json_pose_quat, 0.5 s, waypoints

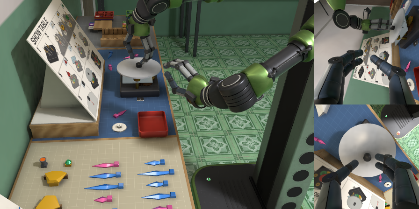R 489 -128 127, 0 0 -100, -76 65 0, 38, tips 0 -28 145, 12 28 147, -12 28 147. L 406 105 191, 61 -77 18, 11 -14 -98, 16, tips 0 17 145, 12 -16 147, -12 -16 147. Base. Camera 528 928 625, -9 -83 -56, -100 9 2
{"right": {"position": [0.489, -0.128, 0.127], "rotation": [0.001, -0.419, 0.908, -0.001], "gripper": 0.038, "thumb": [0.000, -0.028, 0.145], "index": [0.012, 0.028, 0.147], "middle": [-0.012, 0.028, 0.147]}, "left": {"position": [0.406, 0.105, 0.191], "rotation": [0.250, -0.210, 0.606, -0.725], "gripper": 0.016, "thumb": [0.000, 0.017, 0.145], "index": [0.012, -0.016, 0.147], "middle": [-0.012, -0.016, 0.147]}, "base": [0.000, 0.000, 0.000]}

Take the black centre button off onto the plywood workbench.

{"right": {"position": [0.489, -0.128, 0.103], "index": [0.012, 0.027, 0.147], "middle": [-0.012, 0.027, 0.147]}, "left": {"thumb": [0.000, 0.017, 0.146]}}
